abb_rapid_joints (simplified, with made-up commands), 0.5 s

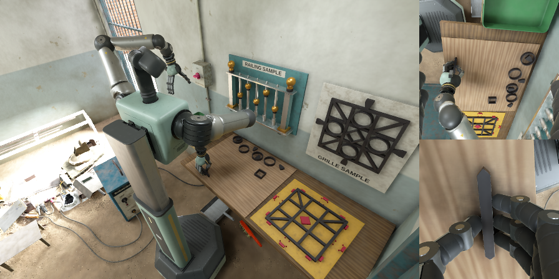R joints 72 10 -120 117 -68 -31 35, 264 -37 27, 0 0 -100, -95 33 0, 9, tips 0 -16 145, 23 12 147, 0 11 147, -23 11 147. L joints -18 135 40 119 -63 45 -33, 444 246 488, 5 -18 -98, 98 -17 8, 126, tips 0 76 145, 23 -74 147, 0 -74 147, -23 -74 147. Torso joints 841. Base. Camera -403 -732 1058, 57 53 -63, 61 -78 -10
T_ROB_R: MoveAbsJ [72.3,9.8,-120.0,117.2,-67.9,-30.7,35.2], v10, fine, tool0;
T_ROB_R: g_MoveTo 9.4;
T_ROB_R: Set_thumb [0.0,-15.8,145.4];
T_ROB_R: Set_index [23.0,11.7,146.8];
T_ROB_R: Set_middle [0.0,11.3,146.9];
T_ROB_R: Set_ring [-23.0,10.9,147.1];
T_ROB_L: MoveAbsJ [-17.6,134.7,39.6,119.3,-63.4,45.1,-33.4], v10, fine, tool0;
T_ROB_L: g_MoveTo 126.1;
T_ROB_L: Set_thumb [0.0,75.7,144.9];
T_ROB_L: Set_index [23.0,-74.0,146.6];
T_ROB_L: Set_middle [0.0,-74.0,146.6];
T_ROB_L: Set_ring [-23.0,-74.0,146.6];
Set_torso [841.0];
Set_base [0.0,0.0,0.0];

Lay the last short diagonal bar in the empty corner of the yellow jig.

T_ROB_R: MoveAbsJ [73.8,10.0,-118.9,119.4,-69.6,-29.6,37.3], v30, fine, tool0;
T_ROB_R: g_MoveTo 0.0;
T_ROB_R: Set_thumb [0.0,0.2,138.4];
T_ROB_R: Set_index [23.0,4.0,143.4];
T_ROB_R: Set_middle [0.0,3.3,143.7];
T_ROB_R: Set_ring [-23.0,2.8,143.8];
Set_base [0.0,0.1,0.0];
